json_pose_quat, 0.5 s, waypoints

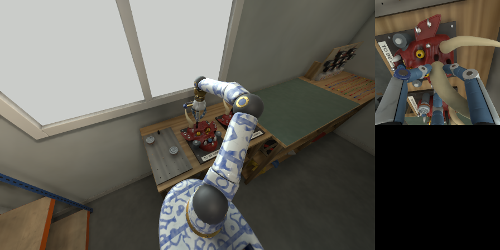R 524 -258 1028, 0 1 -100, 74 -67 -1, 25, tips 0 -21 146, 17 10 146, -18 11 146. Base. Camera 10 111 1611, 60 -34 -72, -49 -87 0
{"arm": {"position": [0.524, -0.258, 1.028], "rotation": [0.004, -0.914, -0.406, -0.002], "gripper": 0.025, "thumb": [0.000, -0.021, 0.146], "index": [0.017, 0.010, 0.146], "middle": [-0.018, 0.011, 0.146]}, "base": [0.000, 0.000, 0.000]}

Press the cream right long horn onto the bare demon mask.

{"arm": {"position": [0.548, -0.336, 0.993], "rotation": [-0.001, -0.960, -0.281, 0.001], "gripper": 0.010, "thumb": [0.000, -0.009, 0.141], "index": [0.002, 0.001, 0.138], "middle": [-0.003, 0.002, 0.139]}}
